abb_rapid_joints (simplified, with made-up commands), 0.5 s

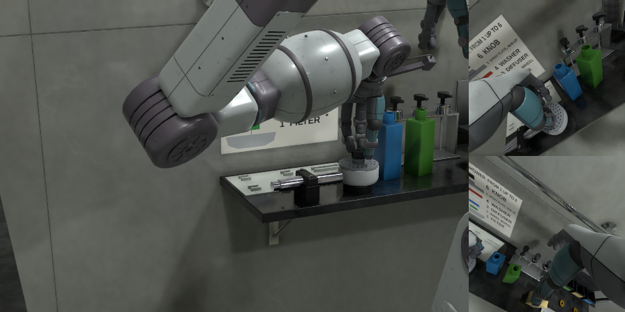R joints 28 56 -18 137 38 -88 46, 528 -278 272, 0 0 -100, 100 0 0, 119, tips 21 -14 152, 30 130 154, 6 130 155. L joints 49 28 -73 122 7 -90 70, 493 -56 91, 1 0 -100, -99 12 -1, 32, tips 25 -32 153, 34 -84 154, 9 -84 154. Torso joints 540. Camera -813 755 532, 89 -36 -29, -38 -92 -2
T_ROB_R: MoveAbsJ [27.6,56.2,-18.0,136.7,37.6,-87.6,46.4], v10, fine, tool0;
T_ROB_R: g_MoveTo 119.0;
T_ROB_R: Set_thumb [21.3,-13.6,151.9];
T_ROB_R: Set_index [30.0,129.6,153.6];
T_ROB_R: Set_middle [5.7,130.3,154.5];
T_ROB_L: MoveAbsJ [48.5,28.4,-73.4,122.2,6.9,-90.0,70.3], v10, fine, tool0;
T_ROB_L: g_MoveTo 31.9;
T_ROB_L: Set_thumb [24.5,-32.0,153.3];
T_ROB_L: Set_index [33.9,-84.4,154.4];
T_ROB_L: Set_middle [9.3,-84.2,154.1];
Set_torso [539.8];

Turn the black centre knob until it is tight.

T_ROB_R: MoveAbsJ [27.4,56.3,-18.0,136.5,37.6,-87.3,46.2], v10, fine, tool0;
T_ROB_L: MoveAbsJ [50.3,28.8,-71.7,118.6,9.8,-86.9,68.4], v80, fine, tool0;
T_ROB_L: g_MoveTo 30.0;
T_ROB_L: Set_thumb [19.4,-34.9,152.3];
T_ROB_L: Set_index [33.2,-84.7,154.4];
